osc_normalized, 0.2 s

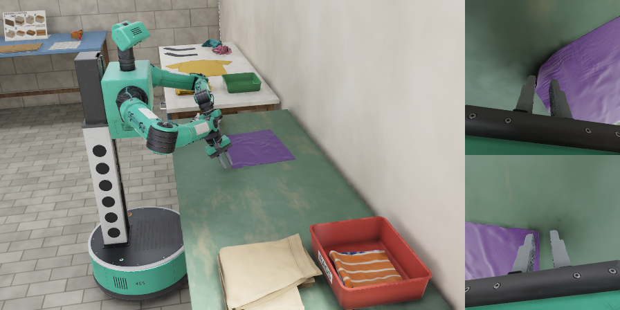R 471 -314 32, 39 2 -92, -89 -26 -38, 23. L 461 33 28, 30 -20 -93, 85 -38 36, 21. Base. Camera 287 -2092 968, 10 89 -45, 99 -13 -3

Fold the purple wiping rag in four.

[-0.025, -0.004, 0.094, 0.002, 0.111, -0.028, 0.59, -0.040, -0.006, 0.091, 0.082, 0.107, 0.018, 0.62, 0.000, 0.000, 0.000]
